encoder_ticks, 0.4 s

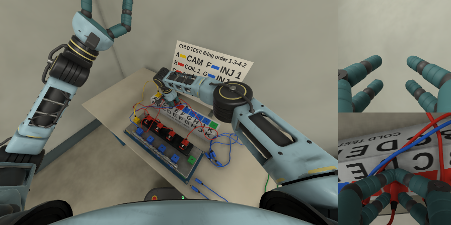R joints 85 -5 -106 42 82 -79 10, 603 -39 944, 18 -23 -96, 76 65 -1, 0, tips 19 -4 129, 19 5 130, -19 11 131, -19 -12 131. L joints 41 46 -25 120 -6 7 92, 504 105 1422, 44 -67 60, 16 -60 -78, 30, tips 19 23 131, 19 -24 131, -19 -24 131, -19 23 131. Torso joints 767. Base. Head -2 52. Camera 126 -1 1460, 61 -2 -79, -4 -100 0
3017,1989,840,2522,2976,1151,2159,0,19,-4,129,19,5,130,-19,11,131,-19,-12,131,2515,2566,1764,3413,1984,2123,3095,30,19,23,131,19,-24,131,-19,-24,131,-19,23,131,767,0,0,2048,2025,2641

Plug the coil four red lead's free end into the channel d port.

3038,2000,820,2545,3011,1150,2163,0,19,20,112,19,-31,99,-19,-32,98,-19,30,98,2514,2569,1766,3419,1985,2119,3096,31,19,23,131,19,-24,131,-19,-23,131,-19,23,131,766,0,0,2048,2026,2641
